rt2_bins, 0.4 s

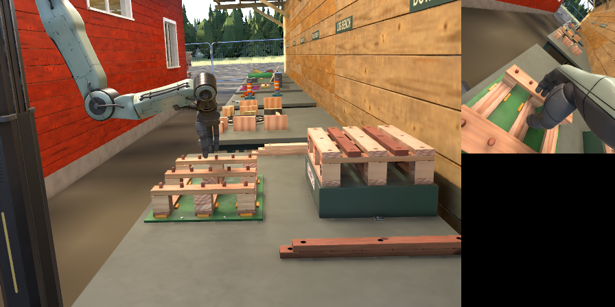R 532 15 138, 0 -1 -100, 10 99 -1, 61, tips 19 16 149, 27 97 150, 5 97 150, -16 97 146. Base. Camera 483 -1459 459, 9 97 -22, 99 -10 -5

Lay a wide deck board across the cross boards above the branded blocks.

0 147 192 138 128 128 128 107 128 128 128 128 128 128 128 128 128 128 128 128 128 128 128
